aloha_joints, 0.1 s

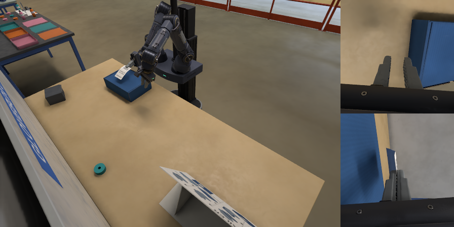R joints -88 55 -56 130 29 -45 -77, 482 19 958, 98 17 -14, 13 2 99, 0. L joints -19 33 -47 71 26 80 -24, 538 287 961, 9 -33 -94, 4 -94 34, 20. Torso joints 406. Base. Camera 1077 1152 1675, -46 -54 -70, -72 69 -6
[-0.323, 0.584, -0.826, 1.240, 0.448, 1.405, -0.414, 0.19, -1.543, 0.967, -0.981, 2.277, 0.512, -0.787, -1.348, 0.00, 0.406, 0.000, 0.000, 0.000]

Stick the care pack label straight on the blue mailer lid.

[-0.323, 0.584, -0.826, 1.241, 0.449, 1.403, -0.415, 0.19, -1.540, 0.964, -0.937, 2.283, 0.544, -0.810, -1.376, 0.00, 0.406, 0.000, 0.000, 0.000]
